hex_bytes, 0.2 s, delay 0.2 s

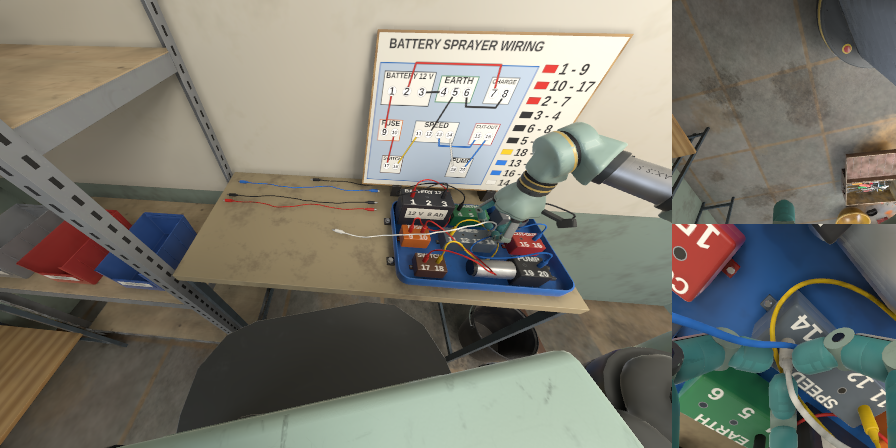R 408 461 357, 0 100 0, -98 0 -17, 14, tips 0 -16 132, 13 7 131, -13 7 131. L -411 204 51, 0 100 0, 98 0 17, 142, tips 0 82 147, 71 -41 147, -71 -41 147. Base. Head -10 50. Camera 530, 0 77 64, 100 0 0

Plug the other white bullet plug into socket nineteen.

7F8760636800800800D628008008008008008008008008007FC7FB801800800800000800800800800800800800800800800800800800800
